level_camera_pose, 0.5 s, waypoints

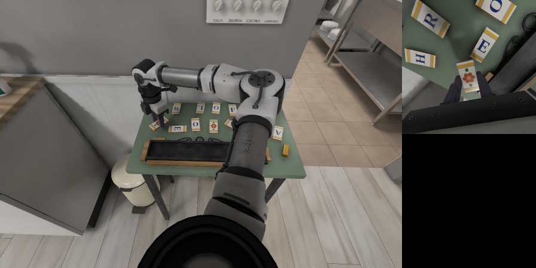R -172 541 516, 0 100 1, 71 1 -71, 34. Camera 594, 0 77 64, 100 0 0
R457635379500600501571501429034

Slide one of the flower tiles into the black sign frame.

R504635363501600501591500459023
